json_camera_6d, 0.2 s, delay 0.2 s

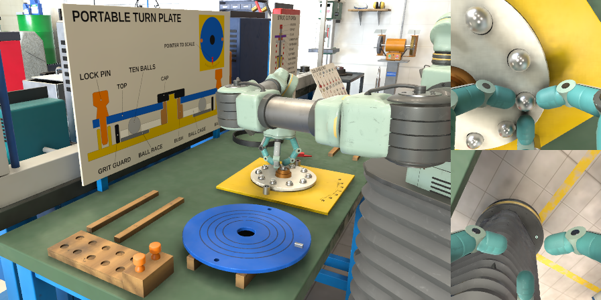R 592 -92 1111, -1 95 31, 90 14 -41, 40, tips 0 -28 133, 24 14 133, -24 13 133. L 154 47 1145, 0 95 31, -73 -21 65, 24, tips 0 20 132, 17 -10 132, -17 -10 133. Base. Camera 424, 1 -95 -31
{"right": {"position": [0.592, -0.092, 1.111], "rotation": [0.437, -0.273, 0.857, 0.899, 0.140, -0.414], "gripper": 0.040, "thumb": [0.000, -0.028, 0.133], "index": [0.024, 0.014, 0.133], "middle": [-0.024, 0.013, 0.133]}, "left": {"position": [0.154, 0.047, 1.145], "rotation": [-0.688, 0.227, -0.690, -0.726, -0.213, 0.654], "gripper": 0.024, "thumb": [0.000, 0.020, 0.132], "index": [0.017, -0.010, 0.132], "middle": [-0.017, -0.010, 0.133]}, "base": [0.000, 0.000, 0.000]}

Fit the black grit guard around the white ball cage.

{"right": {"position": [0.592, -0.092, 1.111], "rotation": [0.437, -0.273, 0.857, 0.899, 0.140, -0.414], "gripper": 0.040, "thumb": [0.000, -0.029, 0.132], "index": [0.024, 0.014, 0.133], "middle": [-0.025, 0.014, 0.133]}, "left": {"position": [0.153, 0.044, 1.143], "rotation": [-0.688, 0.226, -0.690, -0.726, -0.213, 0.654], "gripper": 0.023, "thumb": [0.000, 0.020, 0.132], "index": [0.017, -0.010, 0.132], "middle": [-0.017, -0.010, 0.132]}, "base": [0.000, 0.000, 0.000]}
